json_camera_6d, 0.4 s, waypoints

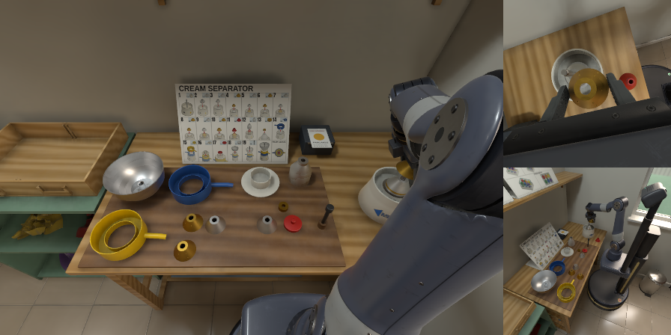R 414 1 597, 45 60 66, 0 74 -67, 64. Base. Head 0 48. Camera 680, 0 -67 -74
{"arm": {"position": [0.414, 0.001, 0.597], "rotation": [0.892, -0.301, -0.337, -0.004, 0.741, -0.672], "gripper": 0.064}, "base": [0.000, 0.000, 0.000], "head": [0.003, 0.837]}

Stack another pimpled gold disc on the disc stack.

{"arm": {"position": [0.452, -0.027, 0.620], "rotation": [0.871, -0.324, -0.368, -0.005, 0.745, -0.667], "gripper": 0.058}, "base": [0.000, 0.000, 0.000], "head": [0.004, 0.837]}
